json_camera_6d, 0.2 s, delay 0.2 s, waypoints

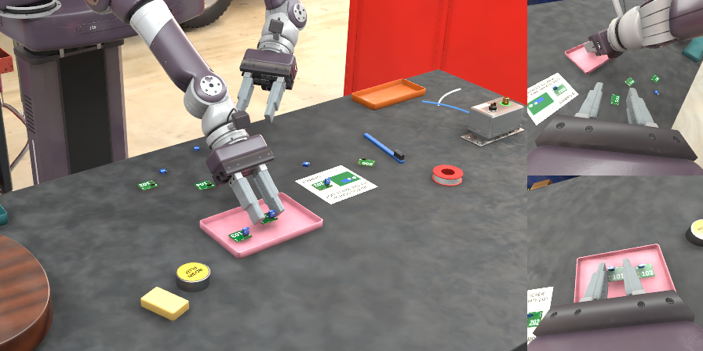R 5 58 1345, 45 86 -23, -80 28 -52, 29. L -16 -116 1509, -27 85 -45, -95 -17 25, 44. Camera 1585, 2 -88 -48
{"right": {"position": [0.005, 0.058, 1.345], "rotation": [0.386, -0.422, -0.820, -0.803, 0.284, -0.524], "gripper": 0.029}, "left": {"position": [-0.016, -0.116, 1.509], "rotation": [-0.139, -0.495, -0.858, -0.954, -0.166, 0.250], "gripper": 0.044}}

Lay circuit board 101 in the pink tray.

{"right": {"position": [0.003, 0.069, 1.349], "rotation": [0.387, -0.425, -0.818, -0.800, 0.286, -0.527], "gripper": 0.000}, "left": {"position": [-0.016, -0.116, 1.509], "rotation": [-0.137, -0.493, -0.859, -0.955, -0.165, 0.246], "gripper": 0.044}}
